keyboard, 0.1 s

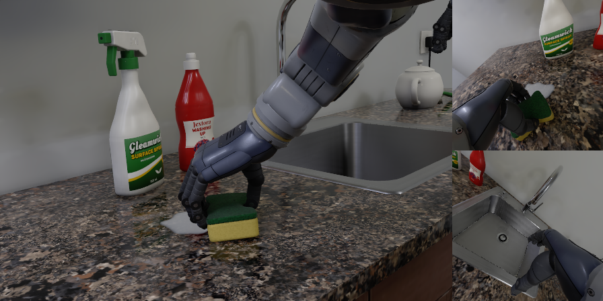R 461 42 945, 0 100 0, -68 0 74, 96, tips 15 -12 123, 21 106 124, 4 106 125, -13 107 122, -28 104 102. L -15 227 616, -4 97 25, 99 7 -9, 41, tips 17 -17 124, 21 -73 125, 4 -73 125, -12 -70 122, -27 -71 109. Camera 1160, -1 23 97, 100 6 0

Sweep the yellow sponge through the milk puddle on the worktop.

L> a9 s1 x16 thumb -1 2 1
